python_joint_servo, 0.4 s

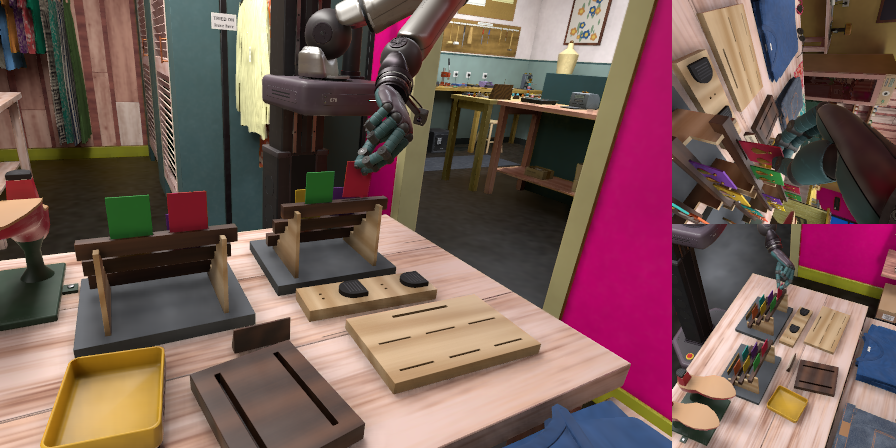R joints -44 63 -62 121 -15 -16 20, 502 -181 199, -5 -71 -70, 100 -5 -2, 0, tips 15 41 125, 24 54 125, 7 53 126, -10 42 56, -22 42 51. Torso joints 811. Base. Camera 1051 -581 355, -78 51 -36, 52 85 6
arm.servo_j([-0.770, 1.099, -1.086, 2.115, -0.255, -0.276, 0.357])
arm.gripper.move(0.000)
arm.move_thumb(0.015, 0.041, 0.125)
arm.move_index(0.024, 0.054, 0.125)
arm.move_middle(0.007, 0.053, 0.126)
arm.move_ring(-0.010, 0.042, 0.056)
arm.move_little(-0.022, 0.042, 0.051)
torso.move(0.811)
base.move(0.000, 0.000, 0.000)

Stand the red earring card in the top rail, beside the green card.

arm.servo_j([-0.773, 1.120, -1.080, 2.118, -0.242, -0.293, 0.360])
arm.move_thumb(0.016, 0.054, 0.120)
arm.move_index(0.023, 0.049, 0.123)
arm.move_middle(0.006, 0.045, 0.122)
arm.move_ring(-0.010, 0.042, 0.057)
arm.move_little(-0.021, 0.041, 0.052)
